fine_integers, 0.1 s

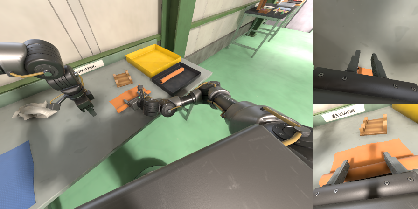R 590 -50 34, 86 31 -40, 34 -94 1, 89. L 518 164 86, 0 0 -100, 94 34 0, 29. Base. Head -22 52. Camera 120 -28 523, 57 -23 -79, -37 -93 0
58986,-4954,3437,-24504,-4347,-15986,8914,51843,16380,8624,17991,25721,-19,2911,0,0,0,-3799,9039

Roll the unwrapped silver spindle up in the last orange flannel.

59514,-4734,3074,-24526,-4295,-15919,8917,51884,16377,8601,17992,25725,-23,2911,1,0,2,-3799,9039
